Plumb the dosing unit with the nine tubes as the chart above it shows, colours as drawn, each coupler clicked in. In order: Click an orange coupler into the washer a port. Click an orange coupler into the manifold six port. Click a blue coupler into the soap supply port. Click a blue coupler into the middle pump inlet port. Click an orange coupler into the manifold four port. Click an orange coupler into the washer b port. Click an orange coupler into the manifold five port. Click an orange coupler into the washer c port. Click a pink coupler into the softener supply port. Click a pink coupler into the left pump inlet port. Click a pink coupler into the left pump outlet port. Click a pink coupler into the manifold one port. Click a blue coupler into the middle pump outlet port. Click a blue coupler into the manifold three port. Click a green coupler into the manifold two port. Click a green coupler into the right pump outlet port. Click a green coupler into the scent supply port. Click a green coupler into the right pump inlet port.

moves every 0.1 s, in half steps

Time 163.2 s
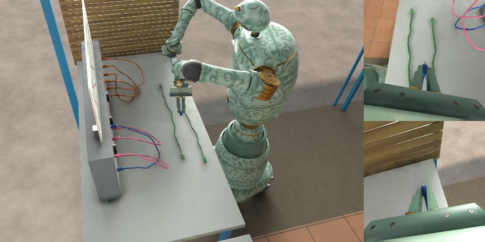C545 R492775665486577563598500521013e533692683 L510774536504577436400500494011e522689513

R494430474500472500500 L485432504500532500500
R490438459500470500500 L477438494500532500500
R485444442500468500500 L467444484500532500500
R481448430503466500500 L462450478500532500500e519458470
R479450423500466500500 L460452474499532502500e520462468
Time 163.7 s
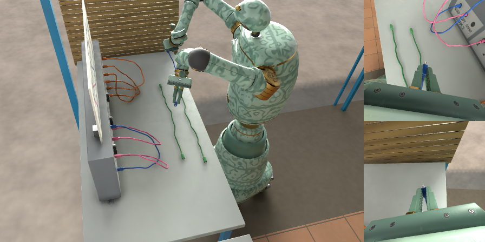C545 R489756652467577555586500551011e534681680 L503755534483577438404500527011e527674508

R478450421500466500500 L456450471499532502500e522464462
R480450422500466500500 L458450473500532500500e525464461
R478450421500464500500 L457452474500532500500e526466460
R478452421499464502500 L459452475500532500500
R480454422497466500500 L459454475500530500500
